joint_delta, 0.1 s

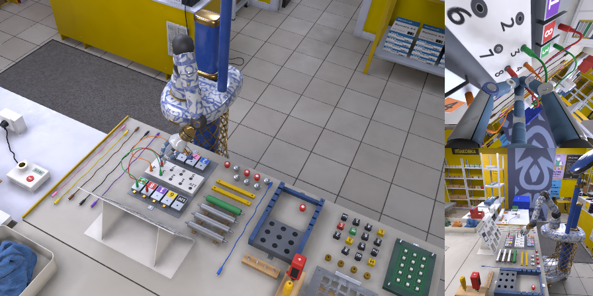R joints -30 35 13 121 -72 51 149, 470 142 921, 46 -46 -76, 51 -56 65, 0, tips 0 -6 147, 6 4 148, -6 4 148. Torso joints 572. Base. Camera 1516 963 2382, -62 -31 -72, -49 87 4

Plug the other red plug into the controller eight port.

R537480512502527462446506t500495499i504502499m496501498 B500500500
